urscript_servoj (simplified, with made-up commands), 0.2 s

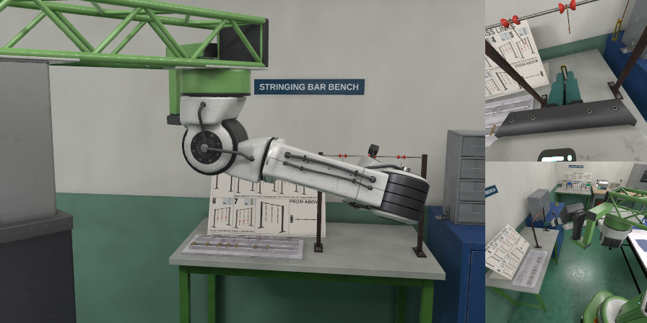R joints 61 77 -105 110 16 -21 -118, 970 41 1046, 78 52 -35, 56 -83 0, 7. Torso joints 428. Base. Camera -325 -743 1337, 69 71 -14, 71 -70 0
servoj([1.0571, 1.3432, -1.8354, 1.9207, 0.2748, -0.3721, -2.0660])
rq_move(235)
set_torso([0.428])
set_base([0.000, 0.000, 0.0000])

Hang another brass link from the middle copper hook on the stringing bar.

servoj([0.9932, 1.3012, -1.7925, 1.7598, 0.2605, -0.2089, -2.1084])
rq_move(254)
set_base([0.000, 0.000, -0.0004])
